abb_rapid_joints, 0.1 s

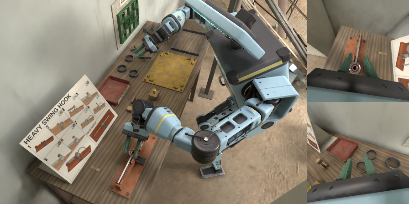R joints 108 78 -85 128 -139 49 58, 551 -326 161, 80 14 -58, 18 -98 0, 35. L joints 115 33 -93 88 -134 104 112, 636 301 117, 35 61 -71, 87 -50 0, 36. Torso joints 383. Base. Camera 604 755 1001, -9 -63 -77, -99 14 1
T_ROB_R: MoveAbsJ [107.9,78.4,-84.7,128.3,-138.6,49.0,57.7], vmax, fine, tool0;
T_ROB_R: g_MoveTo 34.7;
T_ROB_L: MoveAbsJ [114.9,32.8,-92.9,87.8,-134.2,103.8,111.9], vmax, fine, tool0;
T_ROB_L: g_MoveTo 35.6;
Set_torso [383.3];
Set_base [0.0,0.0,0.0];

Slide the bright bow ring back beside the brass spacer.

T_ROB_R: MoveAbsJ [107.9,78.4,-84.7,128.3,-138.6,49.1,57.6], vmax, fine, tool0;
T_ROB_L: MoveAbsJ [120.7,28.6,-99.9,92.4,-126.7,106.3,120.8], vmax, fine, tool0;
